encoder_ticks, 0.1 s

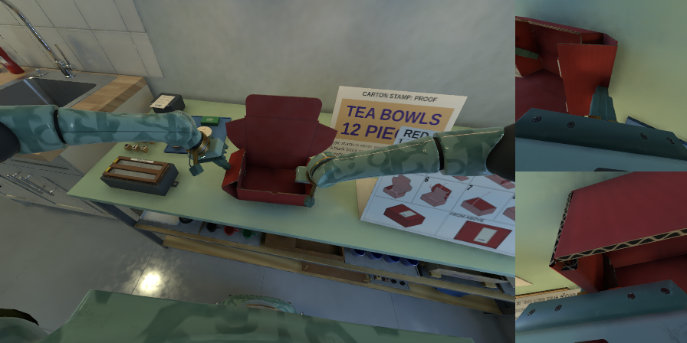R joints 97 27 -124 102 63 -66 118, 538 -138 25, 49 -1 -87, 2 100 0, 9. L joints 97 46 -110 102 103 -49 63, 519 152 89, 20 -42 -88, 11 91 -41, 0. Torso joints 310. Base. Head 6 52. Camera 151 8 539, 62 6 -78, 10 -100 0
3157,2356,634,3214,2766,1295,3388,9,3155,2576,794,3210,3219,1489,2759,0,310,0,0,2048,2113,2635

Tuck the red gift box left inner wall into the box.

3143,2352,632,3209,2741,1291,3409,7,3188,2527,772,3220,3179,1449,2870,0,309,0,0,2048,2112,2636
